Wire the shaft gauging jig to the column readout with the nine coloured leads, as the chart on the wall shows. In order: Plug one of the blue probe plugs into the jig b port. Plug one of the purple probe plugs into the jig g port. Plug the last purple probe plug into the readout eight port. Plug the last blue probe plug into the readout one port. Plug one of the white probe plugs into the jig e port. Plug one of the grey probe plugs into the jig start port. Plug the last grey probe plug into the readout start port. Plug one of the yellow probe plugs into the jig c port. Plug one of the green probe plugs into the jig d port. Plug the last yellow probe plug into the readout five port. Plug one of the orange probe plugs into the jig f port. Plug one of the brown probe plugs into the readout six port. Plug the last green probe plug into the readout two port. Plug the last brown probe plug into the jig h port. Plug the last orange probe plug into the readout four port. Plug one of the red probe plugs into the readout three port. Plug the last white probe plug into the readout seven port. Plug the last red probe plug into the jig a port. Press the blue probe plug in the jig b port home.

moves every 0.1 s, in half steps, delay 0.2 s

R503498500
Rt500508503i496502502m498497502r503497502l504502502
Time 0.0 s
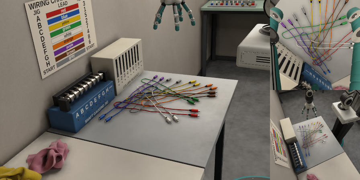C526 R534583588500600500448500415158t500410647i585472647m553573647r447573647l415472647e610472540

Rt500537510i482508507m488484507r512485507l518508507
Rt500569507i461516510m475466510r526467510l539517510
Rt500592490i450520508m467456508r534458508l550522508
Rt500580476i454518503m470459502r532460502l545520503
Rt500549478m481474499r520475499
Rt500520488i491504499m494493499r505493499l511505499
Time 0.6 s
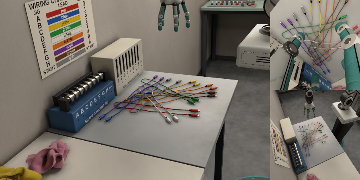C526 R534583588500600500448500415079t500473656i556485656m534547656r467548656l444486656e610472540

Rt500506496i496501498m498498499r501498499l500500499
Rt500496503i490501491m497496492r502495492l505499491
Rt500490507i493499474m497494474r505490474l508497475
Rt500481512i499496458m499497459r500496459l504495458
Rt500485509i504496464m503504461r496502463l497494463
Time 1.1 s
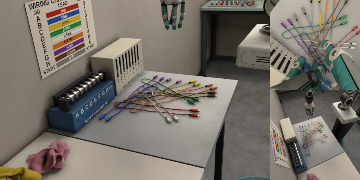C526 R534583588500600500448500415029t500520635i522496652m513520652r488521652l475498652e610472540

Rt500487508i507496476m503506475r497506474l493496476
Rt500494503m503505492
Rt500496502i504499496m502503497r498503496l497499497
Rm500500499r500500499l498499498
Rm496494502r504494502
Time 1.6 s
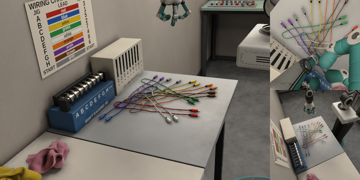C526 R534583588500600500448500415020t500503645i523492609m515521610r485521610l475492610e610472540

Rt500499500m497497504r502497504
Rm498498504r501498504
Rm501501505r499501505
Rm501501506r499501506
Rr499501505
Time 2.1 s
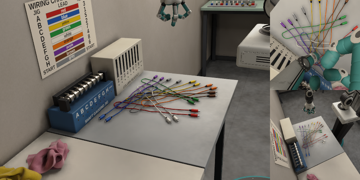C526 R534583588500600500448500415014t500500646i526492608m513518614r487518614l474491608e610472540

Rm501502505r499502505
Rm501502505r499502505
Rm501502505r499502505
Rm502502505r499502505
Rm502502505r499502505
Rm502502505r498502505
Rm502502505r498502505
Rm502503505r498502505
R504498501m502503505r498503505
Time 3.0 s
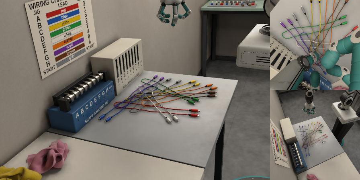C526 R534583588500600500448500415021t500500646i526492608m517523628r484523627l474491608e610472540

R506498502m502503505r498503505
Rm502503505r498503505
R504498501m502503504r498503504
Rm502503504r498504504
Rm503504504r497504504
Rt500510490m503504504r497504504
Rt500519483m503504504r497504504
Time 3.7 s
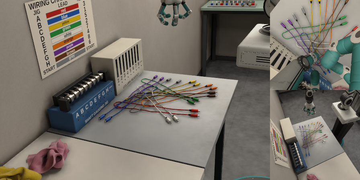C526 R534583588500600500448500415031t500500646i526492608m521529637r479529637l474491608e610472540

Rt500518482m503504504r497504504
Rt500514481m503504503r497504503
Rt500509483m503504503r497504503
Rt500507483m503504503r497504503
Rt500505483m503504503r497504503
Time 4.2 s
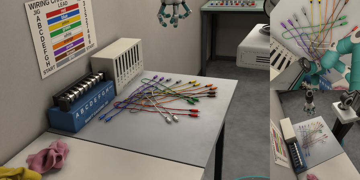C526 R534583588500600500448500415056t500521624i526492608m526535643r475535643l474491608e610472540

Rt500503484
hold
hold
Rm493491500r506491501
Rm495494502r505494503
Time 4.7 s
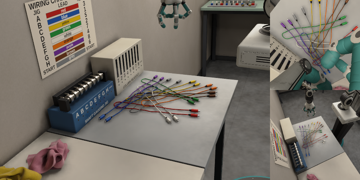C526 R534583588500600500448500415068t500528600i526492608m529540646r471540646l474491608e610472540

Rm495494502r505494502
Rm495493501r506492501
Rm494491500r507490499
Rm493490499r507490499
Rm493490498r507491498
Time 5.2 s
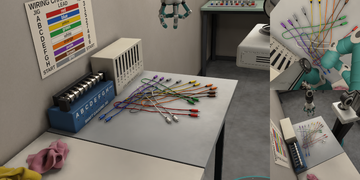C526 R534583588500600500448500415053t500528600i526492608m522531648r478531649l474491608e610472540

hold
Rm497496499
hold
Rr500499500
hold
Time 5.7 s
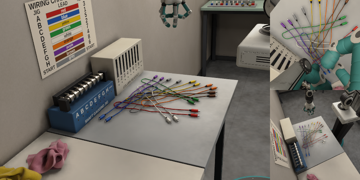C526 R534583588500600500448500415036t500528600i526492608m515520647r486520647l474491608e610472540

R500498497499500502500
R484500485494502505500
R465502470487502507500
R441504452486502509500
R422504438484504511500
R414504432484504511500
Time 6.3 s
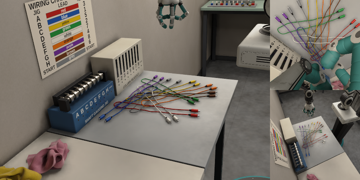C526 R526583582496600493447491416035t500528600i526492608m515520647r485520647l474491608e607473541

R414504432486504509500
R415504430487504510500
R415504430487504510500
R415502430487502510500
R414504432487502510500
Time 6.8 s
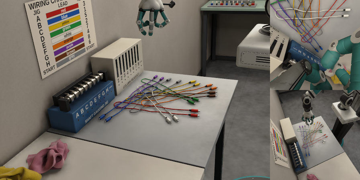C526 R502585562487597481445477420035t500528600i526492608m515520647r485520647l474491608e594477541

R415504433487504510500
R415504433487504510500
R415504430486504512500
R417504431486504512500
R422502438486504512500
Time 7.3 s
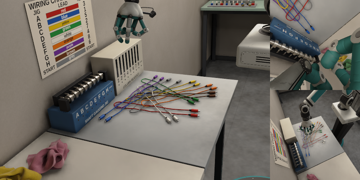C526 R480587545480594472445465424035t500528600i526492608m515520647r485520647l474491608e583483540

R431502445487504510500
R450502460487502510500
R468500476490502510500
R486498489
R500498497498500503500
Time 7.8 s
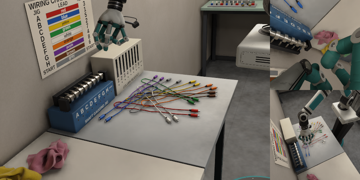C526 R460588530470587461447451431035t500528600i526492608m515520647r485520647l474491608e571491538

hold
hold
hold
R503502500
R503510500e497516500
R503520500e497526500
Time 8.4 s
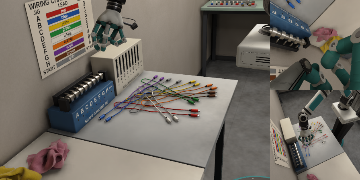C526 R459588530469586460447450431035t500528600i526492608m515520647r485520647l474491608e570492538

R504526501e498534499
R504532501e498540499
R504542501e497546500
R503550502e494548501
R502552501e492548501
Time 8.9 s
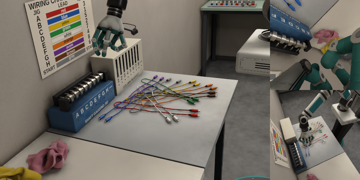C526 R459596529469587460447450431035t500528600i526492608m515520647r485520647l474491608e570501538

R503542500e496544499
R503538500e498542499
R504536501e498542499
R504538501e497544500
R504538501e497544500
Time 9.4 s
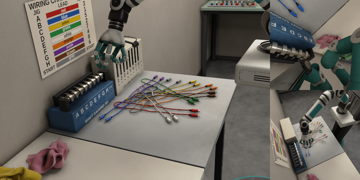C526 R459609529469587460447450431035t500528600i526492608m515520647r485520647l474491608e570512538

R504542501e497544500
R502538501e497544500
R502538501e497544500
R503538500e497544500
R504540501e497544500
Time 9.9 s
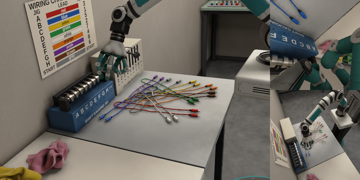C526 R459620530469586460447450431035t500528600i526492608m515520647r485520647l474491608e570524538

R504538501e497544500
R502538501e497544500
R503536500e497544500
R503538500e498544499
R504542501e497544500
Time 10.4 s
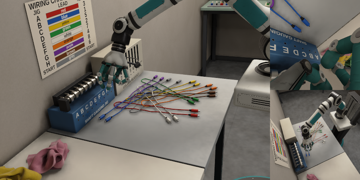C526 R459632530469586460447450431035t500528600i526492608m515520647r485520647l474491608e570535538

R503542502e497544500
R502538501e497544500
R503536500e498544499
R503540500e498544499
R503540500e497544500
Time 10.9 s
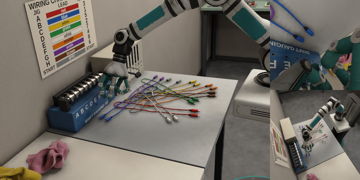C526 R459642530469586460447450431035t500528600i526492608m515520647r485520647l474491608e570545538

R502540501e497544500
R503536502e498542499
R504530501e500540500
R503522500e501534498
R503514500e500524500
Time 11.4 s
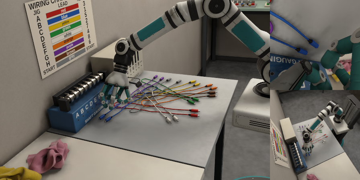C526 R459654530469586460447450431035t500528600i526492608m515520647r485520647l474491608e570558538

hold
hold
hold
hold
hold
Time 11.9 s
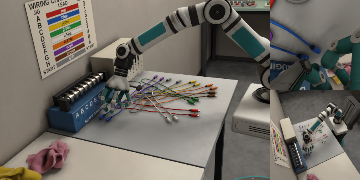C526 R460657529469586460447450431035t500528600i526492608m515520647r485520647l474491608e571561538

R499518502
R498536503
R499538502
R502528501
R503516500
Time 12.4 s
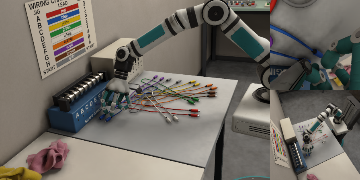C526 R459661530469587460447450431035t500528600i526492608m515520647r485520647l474491608e569562539

hold
hold
hold
Rm495493500r505493500
Rm490486492r510486492
hold
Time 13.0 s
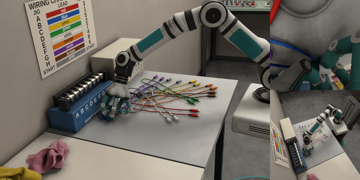C526 R459666530469586460447450431035t500528600i526492608m514520647r486520647l474491608e567564539

Rm490487491r510487491
R503498502m487490490r513490490
Rm484493490r517493490
Rm482496490r518496490
Rr517498492
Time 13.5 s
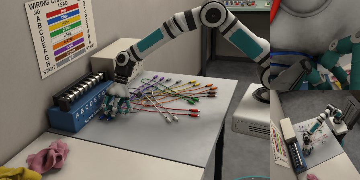C526 R459665530469586460447450431019t500528600i526492608m511505641r489506641l474491608e567564539

hold
hold
hold
hold
hold
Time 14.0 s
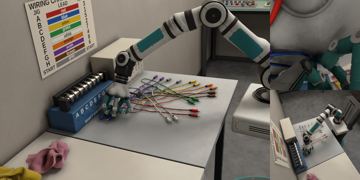C526 R459665530469586460447450431018t500528600i526492608m511505641r489505641l474491608e567564539

hold
R509480494
R519462485496496502500
R531452466492490504500
R540456450490484507500
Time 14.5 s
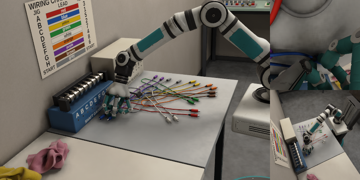C526 R459664529469586460447450431018t500528600i526492608m511505641r489505641l474491608e568563539

R539460436488482509500
R531466430488482506500
R510472424489486504500
R487478422491490506500
R463484429492494504500
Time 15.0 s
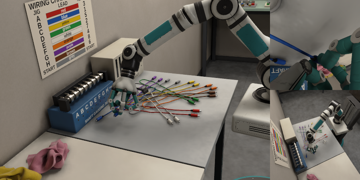C526 R468653513471580448461440430018t500528600i526492608m511505640r489505641l474491608e576556534

R445490440
R440496449496500502500
R447502457
R464502468498502503500
R479500474498504503500
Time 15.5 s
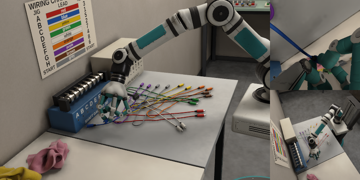C526 R455650495471577443465436432018t500528600i526492608m511505640r489505641l474491608e567563529

R493496490499512502500
R502494504503526500500
R505494514504540498500
R505494516504550498500
R503496520505556496500
